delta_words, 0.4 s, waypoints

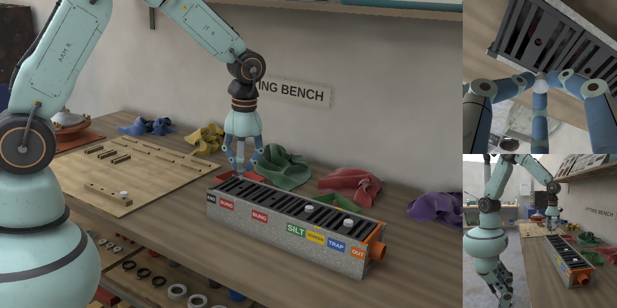R 35 454 1043, -1 100 1, 80 1 -59, 14, tips 0 -15 146, 14 8 146, -12 7 146. Base. Camera 616, 1 37 93, 100 -2 0

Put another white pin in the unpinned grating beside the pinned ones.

R right 79 down 15 near 24 tipright 1 close 14t500515492i481489488m519489488 B500500500
